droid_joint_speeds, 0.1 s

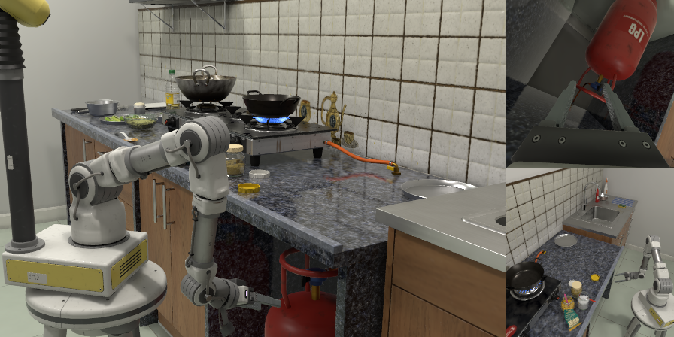R joints 110 62 2 128 -71 -64 -38, 102 -409 606, 74 -48 -47, 32 86 -39, 53. Torso joints 107. Camera -1201 -684 1276, 95 23 -23, 24 -97 1

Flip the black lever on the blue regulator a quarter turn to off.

[0.11, 0.67, 0.41, -0.29, 0.02, -0.29, 0.01, 0.43, -0.009]
